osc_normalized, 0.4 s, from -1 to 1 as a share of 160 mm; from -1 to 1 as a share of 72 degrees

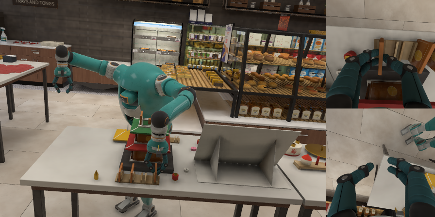R 473 -232 213, 0 0 -100, -85 53 0, 31, tips 0 -24 145, 12 23 146, -12 24 146. L 539 577 56, 0 0 -100, 63 -78 0, 3, tips 0 11 145, 12 -9 146, -12 -9 146. Base. Camera 1332 1192 678, -75 -57 -32, -63 78 8

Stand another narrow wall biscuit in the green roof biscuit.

[0.000, 0.000, 0.000, 0.000, 0.000, 0.000, 0.51, 0.000, 0.000, 0.000, 0.000, 0.000, 0.000, 0.000, 0.000, 0.000, 0.001, 0.000, 0.121, 0.000, 0.000, 0.000, 1.00, 0.000, 0.000, 0.000, 0.000, 0.000, 0.000, 0.000, 0.000, 0.000, 0.000, 0.000, 0.000]
